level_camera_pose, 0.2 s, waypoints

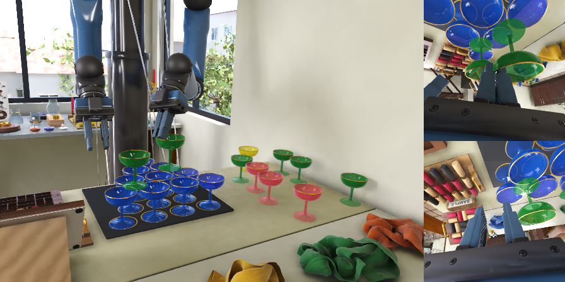R -284 228 837, 24 84 -49, 90 0 44, 28. L -130 203 873, -15 81 -57, 85 -19 -50, 7. Base. Camera 1070, 1 24 97, 100 -4 0
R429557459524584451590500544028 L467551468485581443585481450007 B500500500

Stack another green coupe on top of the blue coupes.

R429557459524584451590500544029 L466553468485581443585481450000
